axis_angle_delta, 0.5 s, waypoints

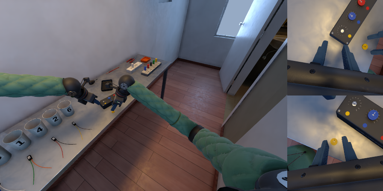R 688 55 42, 9 48 -87, 98 -19 0, 32. L 727 160 70, 37 -28 -88, -61 -79 0, 34. Camera 145 -16 583, 74 -17 -65, -22 -97 0

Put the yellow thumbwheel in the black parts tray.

right position: 4.2 -4.0 6.6
left position: -3.7 -8.4 0.1; rotation: 0.29 -0.38 -0.88 0.1
